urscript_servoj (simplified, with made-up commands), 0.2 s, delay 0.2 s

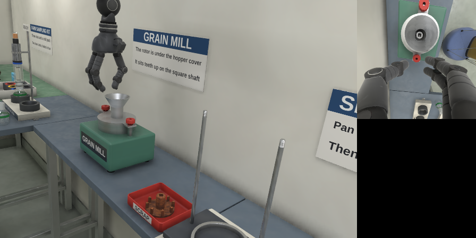R joints 128 10 -118 94 -67 35 -13, 759 66 250, 0 0 -100, -100 -10 0, 37, tips 0 -30 176, 15 30 178, -15 29 178. Torso joints 553. Base. Camera 280 -866 482, 63 71 -31, 76 -64 9
servoj([2.2304, 0.1673, -2.0548, 1.6421, -1.1724, 0.6188, -0.2298])
rq_move(192)
set_thumb([0.000, -0.030, 0.176])
set_index([0.015, 0.030, 0.178])
set_middle([-0.015, 0.029, 0.178])
set_torso([0.553])
set_base([0.000, 0.000, 0.0000])

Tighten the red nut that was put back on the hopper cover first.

servoj([2.1582, 0.1596, -2.0759, 1.6758, -1.1115, 0.5260, -0.3159])
set_thumb([0.000, -0.030, 0.177])
set_middle([-0.015, 0.030, 0.178])
set_base([0.000, 0.000, 0.0002])
